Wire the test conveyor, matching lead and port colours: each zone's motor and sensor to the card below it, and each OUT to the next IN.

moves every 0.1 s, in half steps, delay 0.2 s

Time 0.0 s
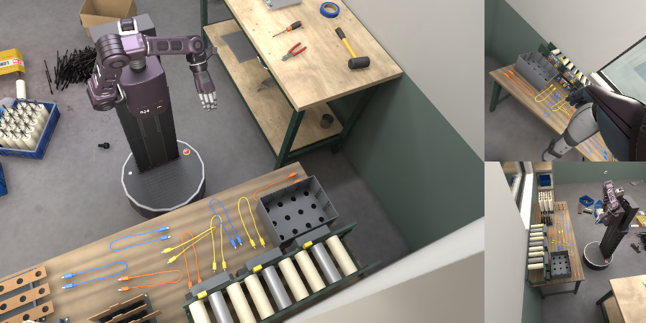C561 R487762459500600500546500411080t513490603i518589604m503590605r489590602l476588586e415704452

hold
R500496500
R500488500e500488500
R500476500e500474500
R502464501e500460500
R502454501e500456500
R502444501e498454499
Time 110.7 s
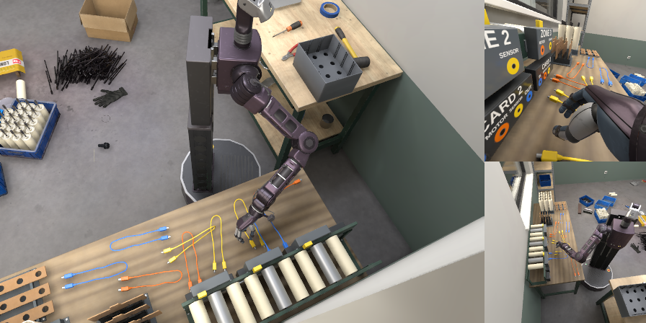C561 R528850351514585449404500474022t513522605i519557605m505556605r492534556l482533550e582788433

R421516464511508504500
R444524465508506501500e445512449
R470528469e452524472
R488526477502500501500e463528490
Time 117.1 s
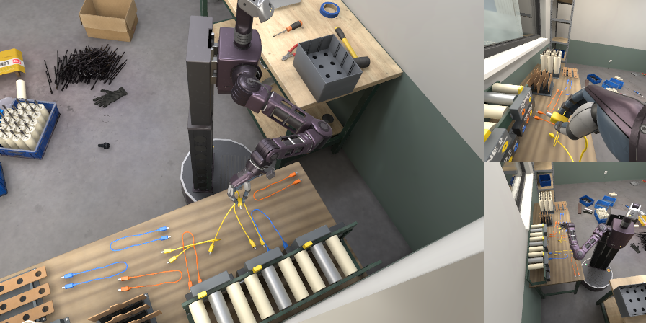C561 R519776365507585447401500487010t513529604i520552605m506551605r491535548l482534543e589767429

R499424502494512500500e503446497
R499444502496510501500e498472493
R501462503498506499500
R501480503
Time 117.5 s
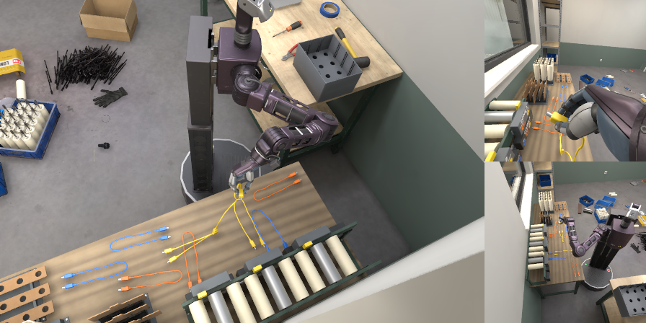C561 R518759365502582443400500496010t513529604i520552605m506551605r491535548l482534543e590753428

hold
hold
R499500502
hold
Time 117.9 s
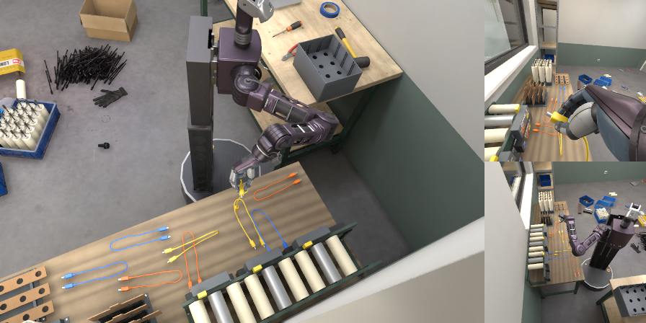C561 R519755365501582443400500498010t513529604i520552605m506551605r491535548l482534543e590751427

hold
hold
hold
hold
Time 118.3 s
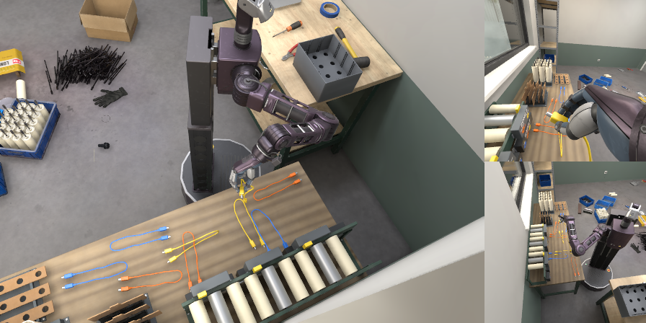C561 R519755364501582443400500498010t513529604i520552605m506551605r491535548l482534543e590751427

hold
hold
hold
hold
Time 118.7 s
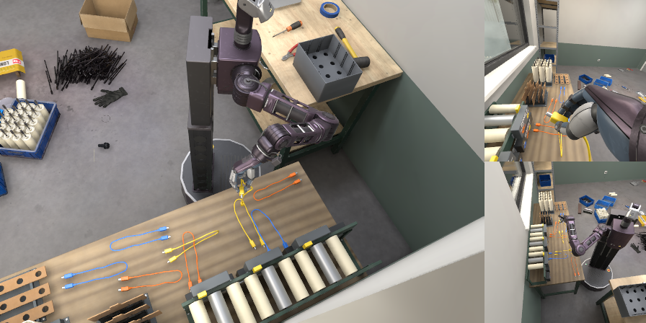C561 R519755364501582443400500498010t513529604i520552605m506551605r491535548l482534543e590751427

hold
hold
hold
Rt503519493i499490496m499490495r500501499l500501499
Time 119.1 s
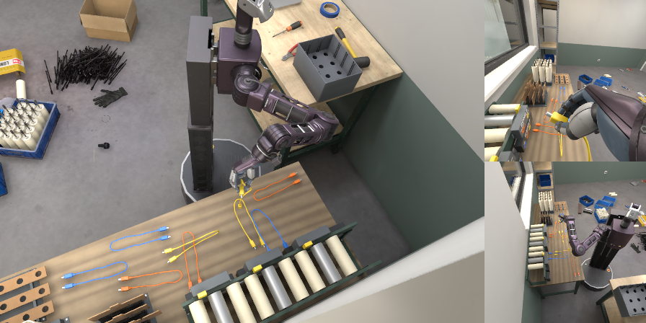C561 R519755364501582443400500498010t513529604i520552605m506551605r491535548l482534543e590751427

hold
hold
hold
hold
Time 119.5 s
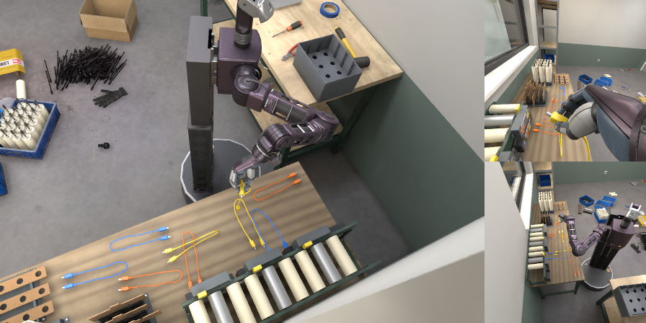C561 R519755364501582443400500498010t513529604i520551605m506551605r491536547l482535543e590751427

hold
hold
hold
hold
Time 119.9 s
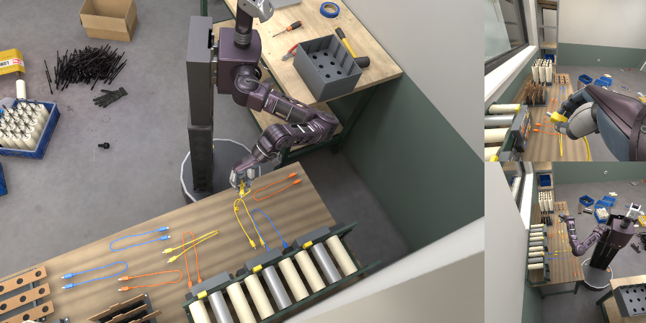C561 R519755364501582443400500498010t513529604i520551605m506551605r491536547l482535542e590751427

hold
hold
hold
hold
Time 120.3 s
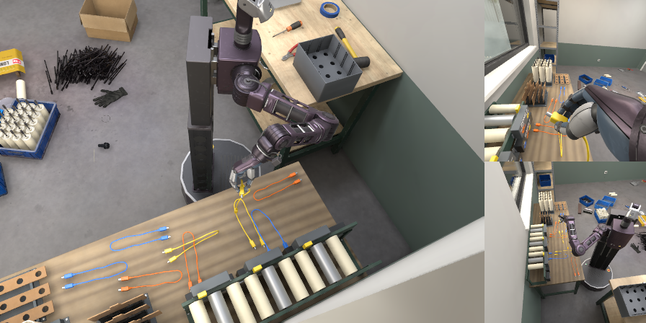C561 R519755364501582443400500498010t513529604i520551605m506551605r491536547l482535542e590751427

hold
hold
hold
hold
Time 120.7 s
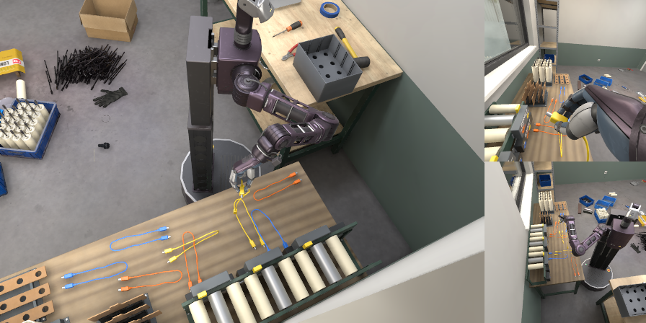C561 R519755364501582443400500498010t513529604i520551605m506551605r491536547l482535542e590751427

hold
hold
hold
hold
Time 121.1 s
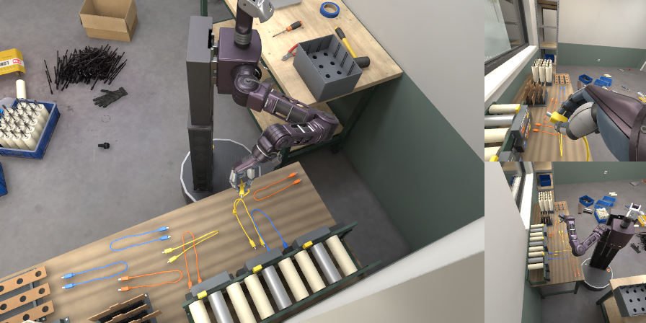C561 R519755364501582443400500498010t513529604i520551605m506551605r491536547l482535542e590751427

hold
hold
hold
hold
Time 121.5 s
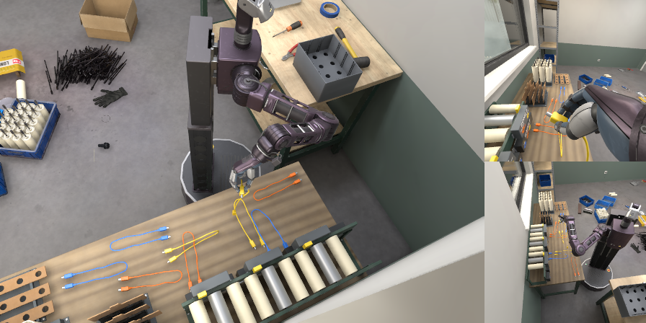C561 R519755364501582443400500498010t513529604i520551605m506551605r491536547l482535542e590751427

hold
hold
hold
hold
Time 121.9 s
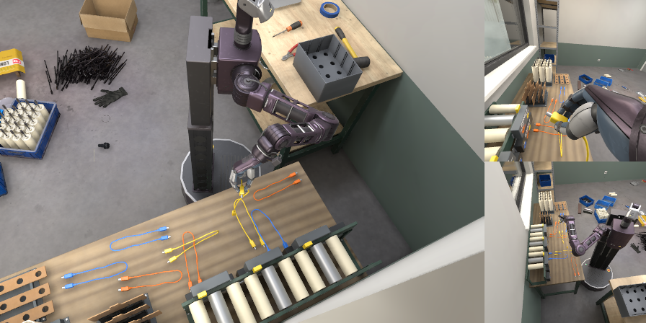C561 R519755364501582443400500498010t513529604i520551605m506551605r491536547l482535542e590751427

R496498507
R493498515
R491498520
R491500520
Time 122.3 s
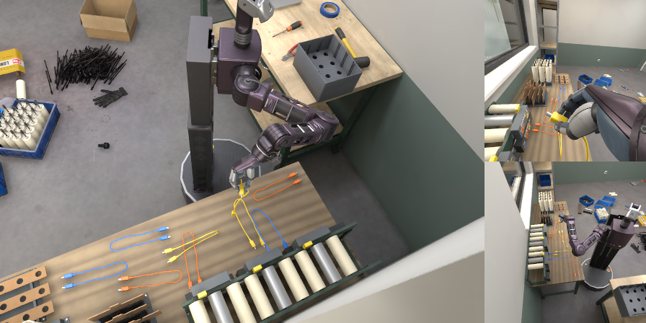C561 R518755365501582443400500498010t513529604i520551605m506551605r491536547l482535542e590751427

R492500518
R493500515
R493498515t501514496i498493498m499494498r500501500
R491498516
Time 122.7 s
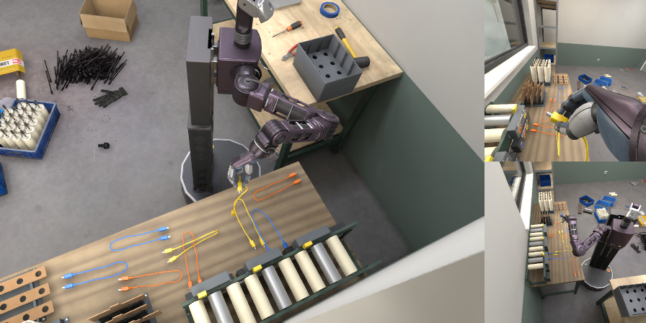C561 R517755368501582443400500498010t513529604i520551605m506551605r491536547l482535542e590751428

R490498518t501514495
R489500520m500493497
R492500518
R493498515
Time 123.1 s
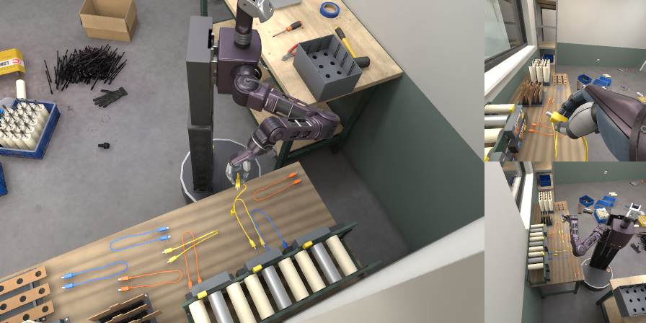C561 R515755371501582443400500498010t513529605i519552605m505551606r492536547l482535542e590750428

R497498510
hold
hold
hold
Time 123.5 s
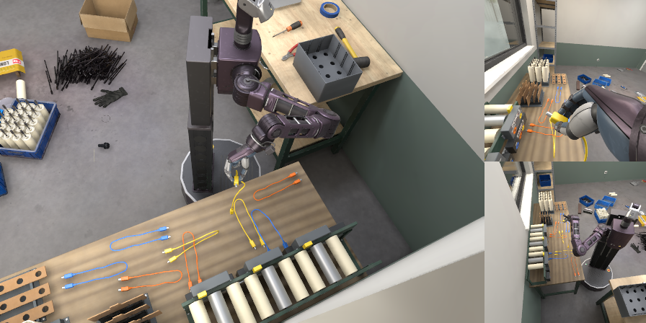C561 R514755374501582443400500498010t513529604i519552605m505551606r492536547l482535542e591749429

hold
B500500502
B496502513
B491506531
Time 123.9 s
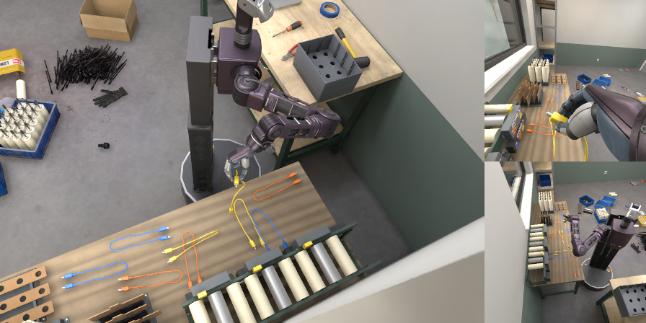C561 R514755374501582443400500498010t513529604i519552605m505551606r492536547l482535542e591749429

B485509549
B481511561
B480511564
B482511560
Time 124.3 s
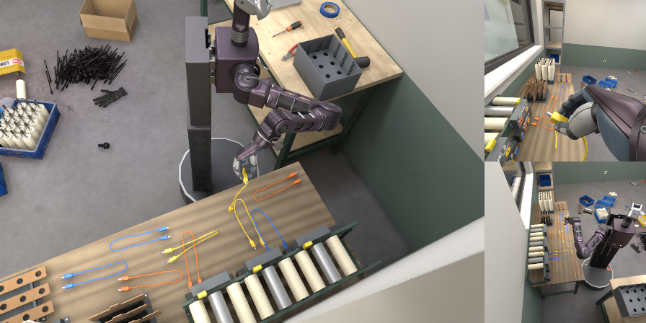C561 R525755379508582443401500486010t513529604i519552605m505551606r492536547l482535542e594749443

B486508547
B491505530
hold
hold
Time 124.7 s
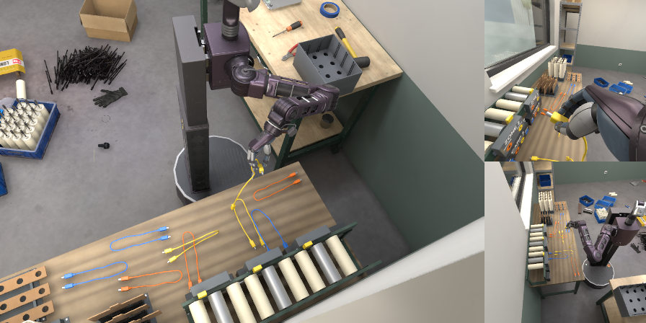C561 R535755387516582445404500472010t513529604i519552605m505551606r492536547l482535542e595750459

hold
hold
hold
hold
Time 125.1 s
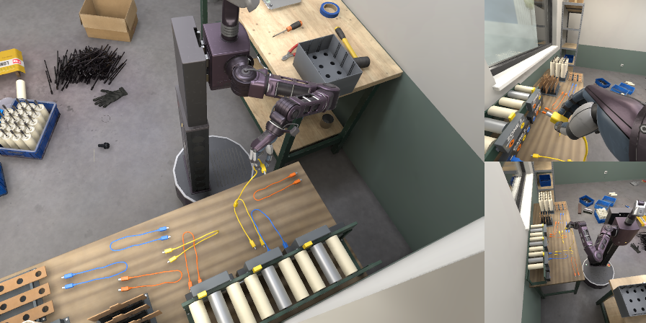C561 R536755386516582445404500472010t513529604i519552605m505551606r492536547l482535542e595749460

hold
hold
hold
hold
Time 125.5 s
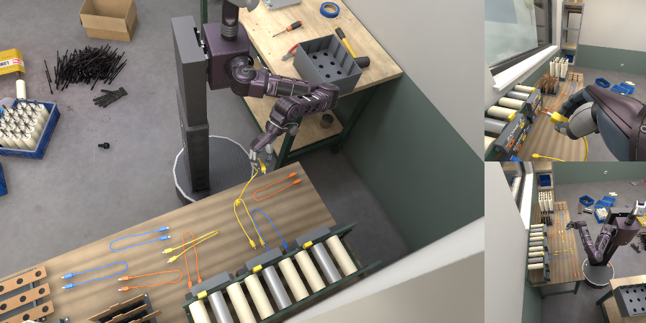C561 R536755386516582445404500472010t513529604i519552605m505551606r492536547l482535542e595749460

hold
R506498508498500499500
R514498515496500499500
R524500523494500498500
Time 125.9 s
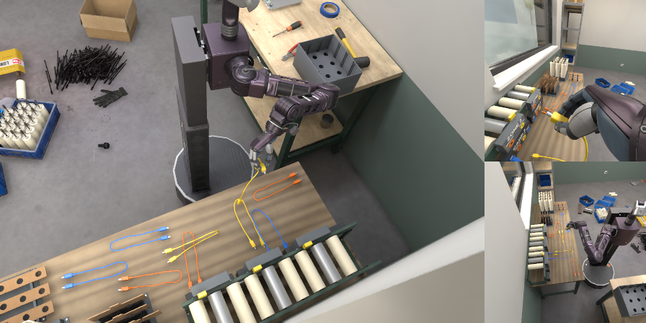C561 R536755386516582445404500472010t513529604i519552605m505551606r492536547l482535542e595749460

R531500527492500498500
R543500524492500498500e504526552
R555500518492500498500e502524558
R567500507492502498500e499518554
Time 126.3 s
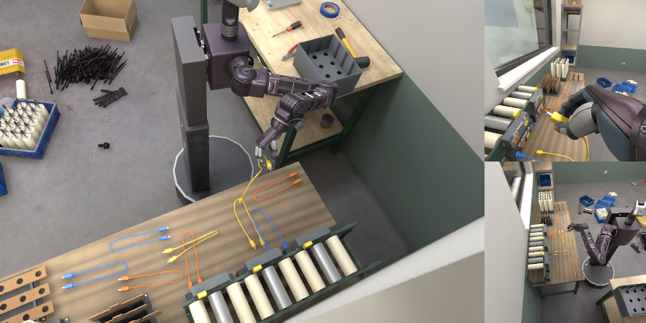C561 R541755390517579441404500472010t513529604i519552605m505551606r492536547l482535542e596753466

R575500497492502498500e497518541
R583500491492500498500
R589500491492498498500
R601498487490498497500
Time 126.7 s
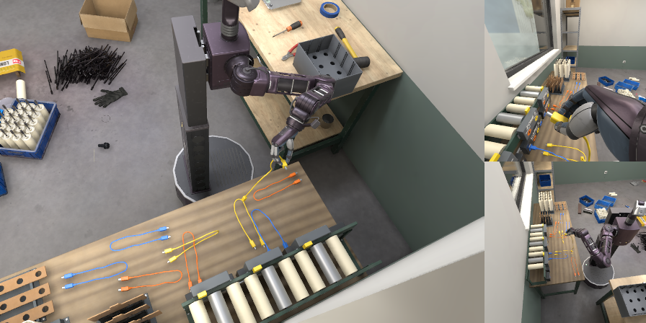C561 R556755391517576437404500473010t513529604i519552605m505551606r492536547l482535542e596758477

R611498481490500497500e498510508
R616500466t501514495m499492496e502486492
R614498453497500497500t501516495i499491497m499491496e505474470
R592498450t501518493i499490496m499490495e505468464
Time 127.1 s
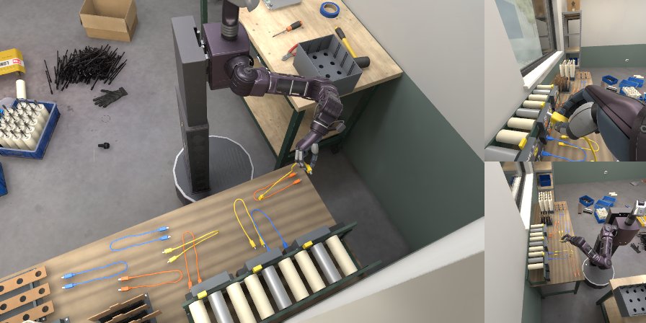C561 R577755387518572433404499473010t513529604i519552605m505551606r492536547l482535542e595763480

R569498457t502519492m500490495e504464468
R554498465e503460472
R553496467e502456469
R553496467
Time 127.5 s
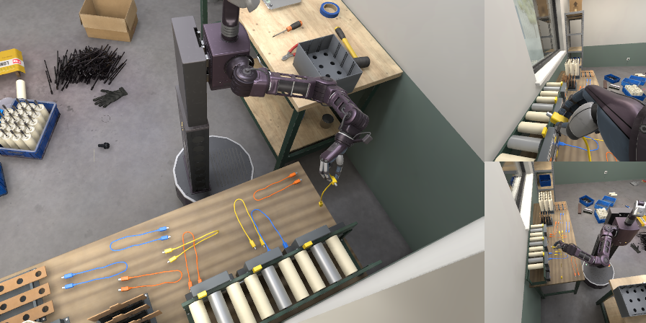C561 R595756377518571432404500473010t512528604i519551605m505551605r492536547l482535542e596757474

R556502464
R559526460
R557548462
R505566491e500512506
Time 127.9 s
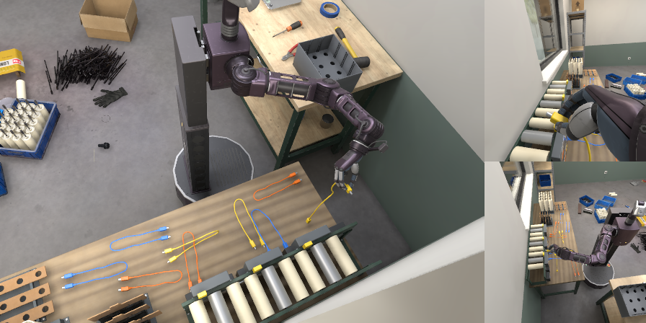C561 R607756370519571432404500473010t513528604i519551605m506551605r492536547l482535542e596751466

R445574526e507526568
R405574553e505552594
R394568556
R392576549
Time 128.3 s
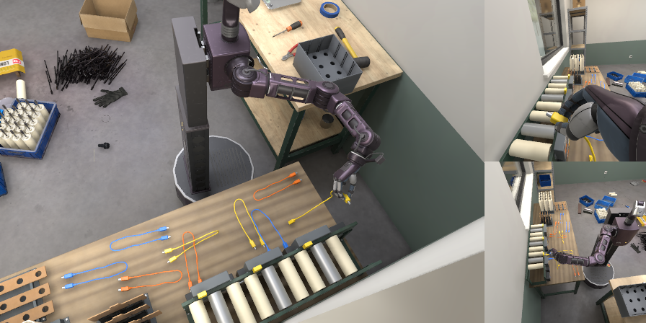C561 R603772371520571432404500473010t513528604i519551605m506551605r492536547l482535542e596757470

R397582544
R401586546
R402588548e483538551
R407590546e488514542
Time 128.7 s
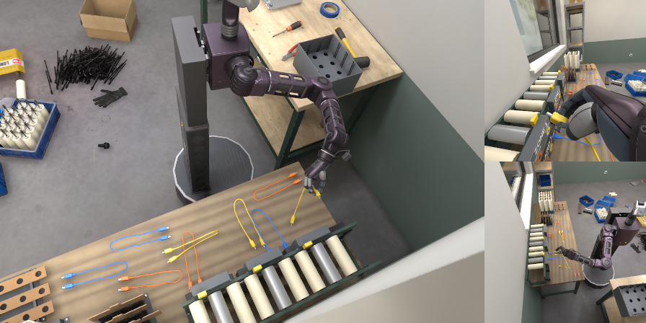C561 R585786379520571432404501472010t513528604i519551605m506551605r492536547l482535542e595765481

R414594537502500501500e499484523
R432606520508496502500e505486491
R458618501513494504500e502516467
R492620474518492508500e497546444
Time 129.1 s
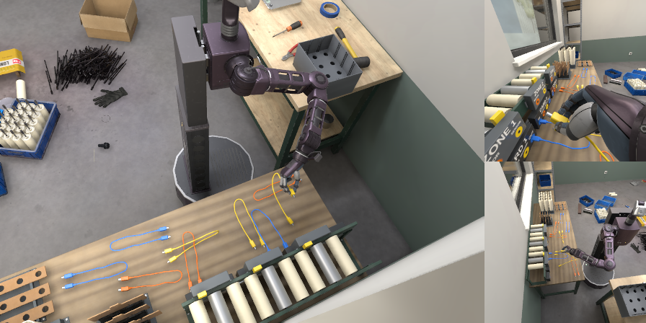C561 R568805387520571433404501472010t513528604i519551605m506551605r492536547l482535542e592769490

R517616455522488509500
R531612445525486508500
R535610444525488508500
R537604445524488510500
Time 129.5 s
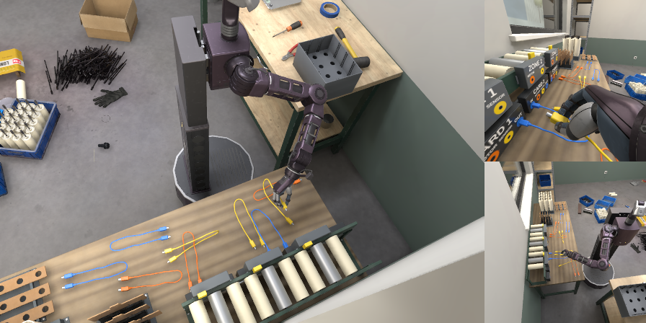C561 R567830381520580444406499465010t513528604i519551605m506551605r492536547l482535542e592776480

R535594444520488509500
R533570443515492505500
R531544445508496502500
R526524452
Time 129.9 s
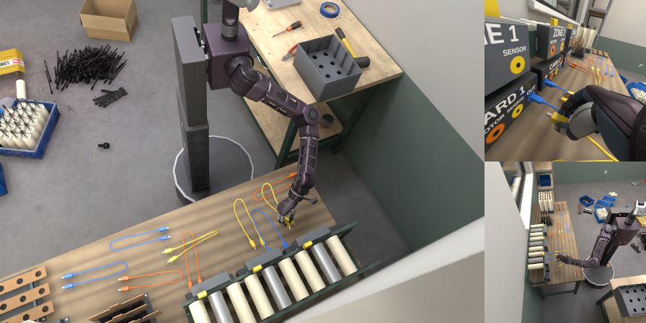C561 R574852370519589459409500458010t513528604i519551605m506551605r492536547l482535542e586788464

R518512464500498500500
R510502482t502516494i499492497m499492496
Rt502513496i499494498m499494497
R499498502
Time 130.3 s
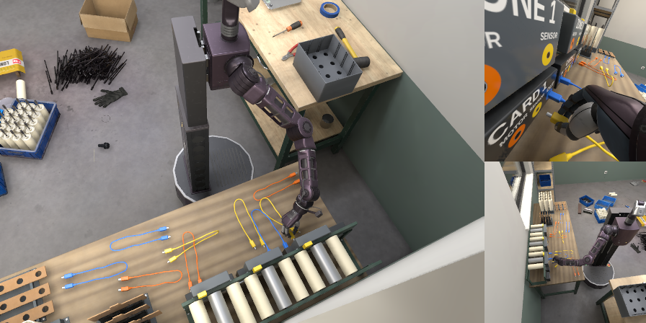C561 R579857360518590461410500457010t513528604i519551605m506551605r492536547l482535542e579794451

hold
hold
hold
R502498492502496501500
R505498485504492501500
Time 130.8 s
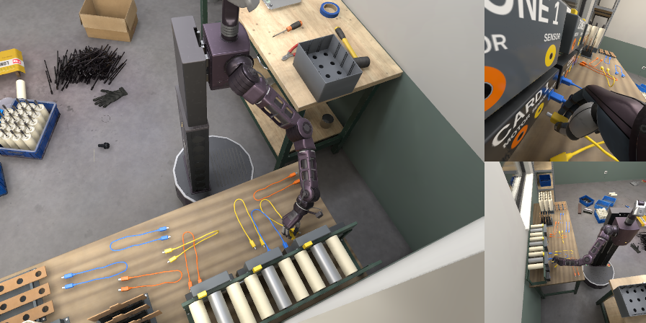C561 R579857360519590461410500457010t513528604i519551605m505551605r492536547l482535542e579794451

R506498483
R504498489
R502498492
R504498495
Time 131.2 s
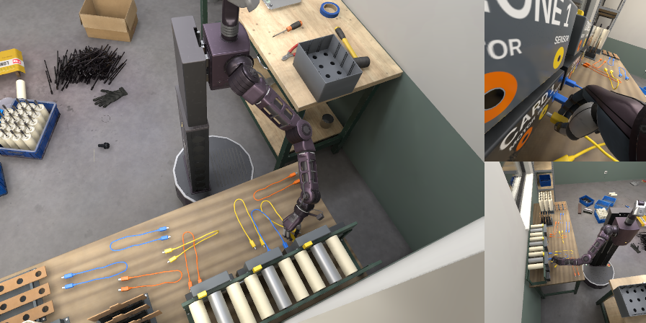C561 R581857357519591463412500453010t513528604i519551605m505551605r492536547l482535542e578793447

hold
hold
R500498500t501516494i499492497m500493497
Rt502518493i499491497m500492497
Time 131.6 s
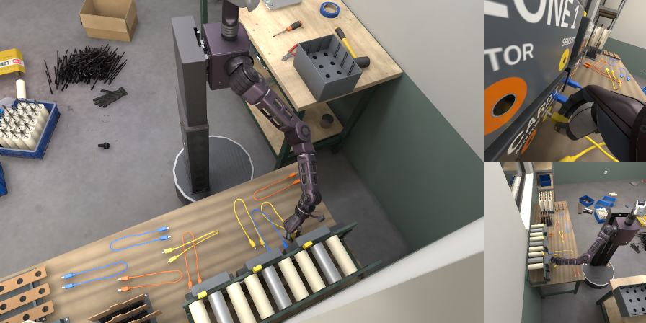C561 R581857356519591463411500454010t513528604i519551605m505550605r492536547l482535542e577793446

Rt502520493i499490497
hold
R503500499t503525489i499488495m499488494
R506500496t504526489i499487495
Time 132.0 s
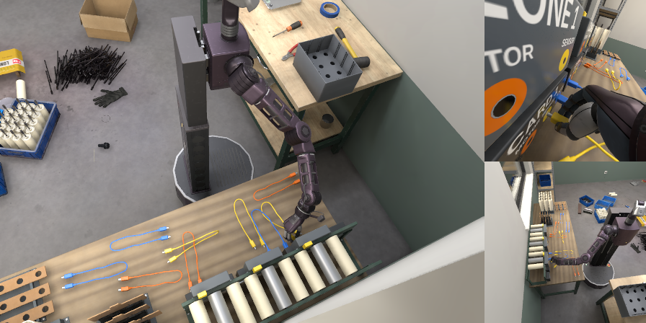C561 R581857356519591463411500454010t512529604i519551605m506551605r492536547l482535542e577793446

R509500490498498499500t504526488i498486494m499487494
R511500487
R511502487497498497500
R513502487493500496500
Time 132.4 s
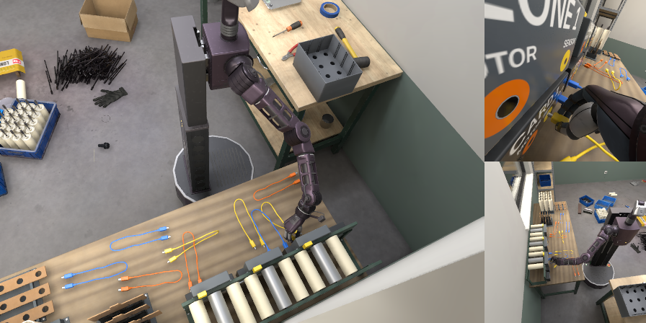C561 R582857356519591463412500453009t512529604i520551605m506551605r492536547l482535542e576794445

R513502487493500496500
R509502490495498496500
R509502492
Rt507526488
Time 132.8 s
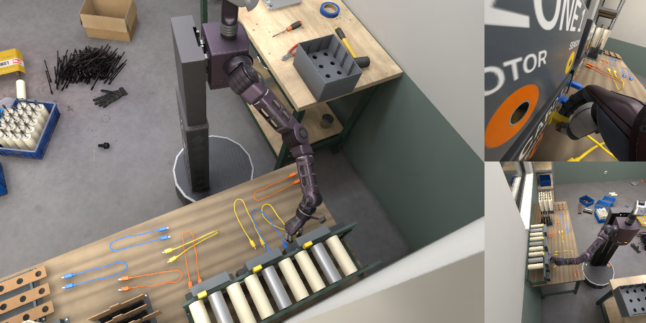C561 R583857354521589460411500454009t511529604i518551604m506551605r492536547l482535542e575795443

R511502493t505527487i499488495
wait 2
R506502500t504521492i500490497m499489496
R503502505t501507498i500496499m500496499
R503502505498500499500t500499500i500501500m500501500
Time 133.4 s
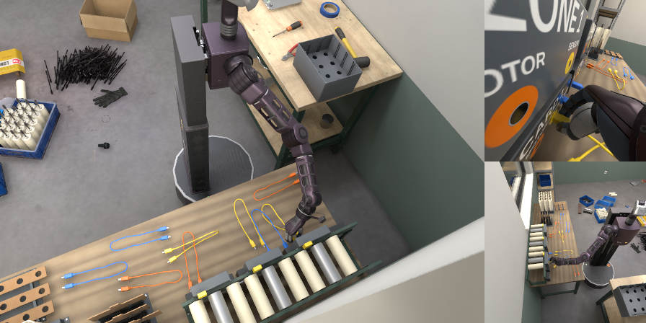C561 R583857354521589460412500453009t510530604i518551604m506551605r492536547l482535542e575795443

R503500505t499497500i499503500m500503500
R499488508t499496500i499504500m500503500
R495474515500496500500
R488468530500490500500i500501500e536474543
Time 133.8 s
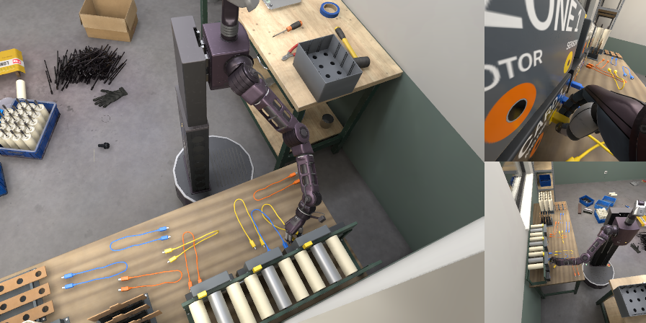C561 R583857354522589459411500453014t510527604i518555605m506554605r492536547l482535542e576795446

R477472545502482501500i500497500
R468484561502474501500t501498500i501498500r500500501l500499501
R461494574503468503500t502498500i501499500m500501500r500498505l500498504e531472565
R465500577503464505500i502501500r500499503l500499503e507512576
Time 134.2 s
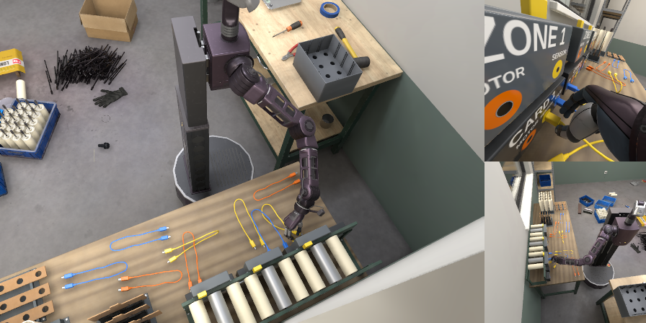C561 R581852359525589461415501447018t510525604i518556605m506555605r492536547l482535542e583790453

R476500566501464504500i501502500r500498505l500500504
R500512534501468503500t501499500m499500500r500500503l501499503
R520528502502478501500l501499503
R528536484502488501500r500500502l501499502
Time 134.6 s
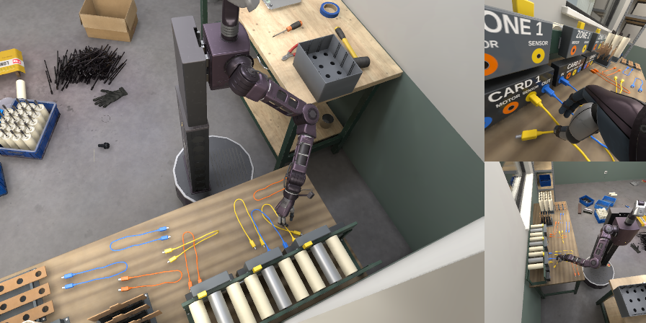C561 R575851374531590469429500429020t512523604i520555605m506556605r492535551l482534546e585791468

R522530484r500499502
R513518492r500500501l500500501
Rr500500501
Rr500500501
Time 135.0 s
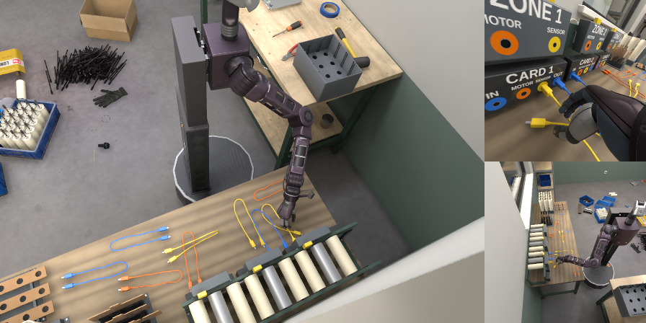C561 R579858373533590473437500422021t512522604i519556605m505556605r492534554l482533549e582795467

hold
hold
hold
R508506496t500496500i500504500m500504500
R516514488
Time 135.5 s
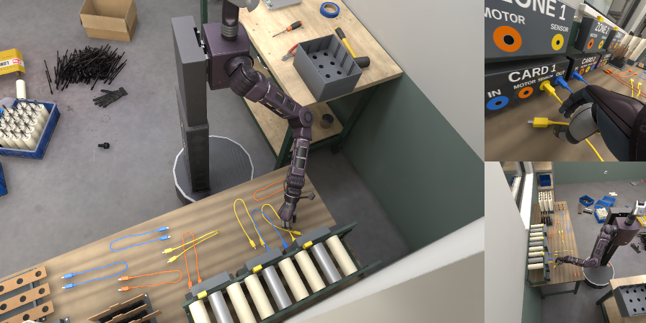C561 R580858372533590473437500422021t512522604i519556605m505556605r492534556l482533550e582795466

R525522481
R528526478500502500500m500502500
R527528481m501502500
R519528487m501502500
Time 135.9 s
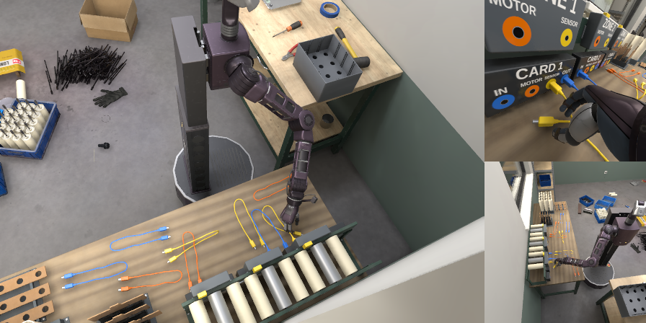C561 R584862370533590473437500422028t512519604i519560605m505559605r492534556l482533550e582794462

R509524492e479524487
R505520497e478528495
R504516501
hold
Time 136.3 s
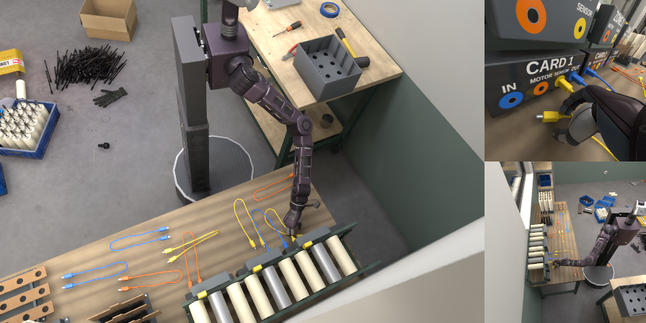C561 R587866367533590472436499423029t512519604i519560605m506561605r492534556l482533550e580795456

Ri501500501
R502510501503498499500m500499501
Rm500498501
Rm499498501
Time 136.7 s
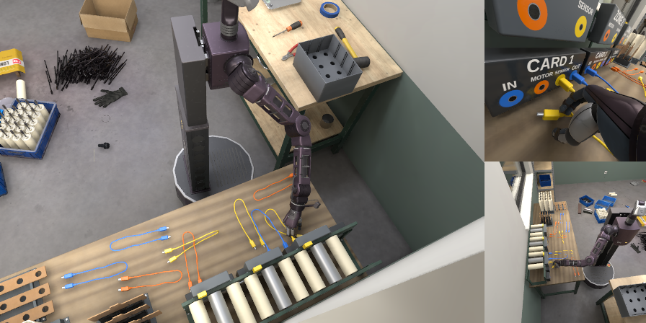C561 R587867367533590472436499423030t512518604i520561605m506562605r492534556l482533550e579797456

hold
R503508503500500500500t501503500i499496499m499498500
R503504505496500505500t501511498i499492498m499494498r500500498l500500499
R503498505491498510500t502520495i499488497m499490497l501500498
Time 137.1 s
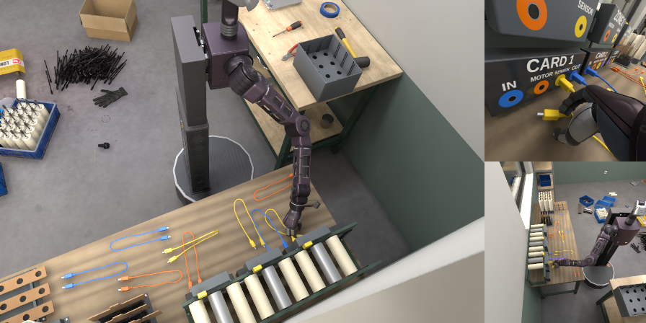C561 R587867367533590471436498423029t512518604i520560606m506561605r492534556l482533550e579797456

R503492505485498514500t500498500i500502500m500499500r500500501l500500501
R508488501484496518500t499492502r500500501l500500501
R516486490484494522500m501505502
R520488483484492522500
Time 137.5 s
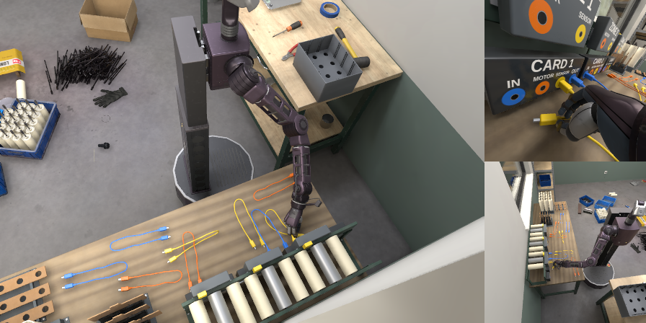C561 R587866367524590463438485423018t513525603i520556605m505557604r492534555l482533550e576802461

R521488480484490522500
R519492481487492519500m502504501
R516500484491492514500m502505501
R515508486495492509500m504507502
